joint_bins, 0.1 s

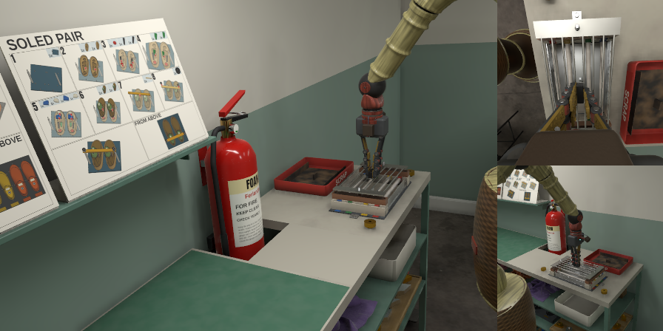R joints 31 6 44 93 1 36 -104, 468 -258 92, 1 0 -100, 95 -31 1, 13. Torso joints 210. Base. Camera 462 1263 645, 25 -91 -32, -97 -23 -9

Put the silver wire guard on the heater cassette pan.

128 129 128 128 128 127 128 0 128 128 128 128
